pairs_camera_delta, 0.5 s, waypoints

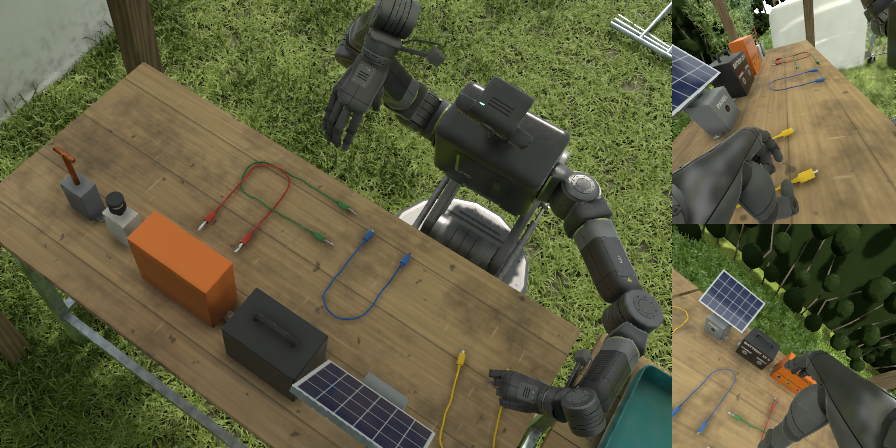R 46 -191 1367, -6 51 86, -57 69 -45, 96, tips 15 -12 123, 21 106 124, 4 106 125, -13 107 122, -28 104 102. L 382 342 1539, 6 17 98, 95 29 -11, 15, tips 17 -26 107, 17 -68 107, 6 -43 74, -10 -40 66, -21 -39 60. Base. Camera 1527, 6 -51 -86

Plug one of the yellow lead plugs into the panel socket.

R: position x=+0 y=+0 z=+0 rotation rx=+0.0 ry=+0.1 rz=+0.0 | L: position x=+3 y=+3 z=+5 rotation rx=+0.0 ry=+0.5 rz=+0.6 grip=+1 thumb thumb_x=+0 thumb_y=+1 thumb_z=-1 index index_x=-1 index_y=+0 index_z=+0 middle middle_x=+0 middle_y=+0 middle_z=+0 ring ring_x=+0 ring_y=+0 ring_z=-1 little little_x=+0 little_y=+0 little_z=+0 | base forward=+0 left=+0 turn_left=+0.0
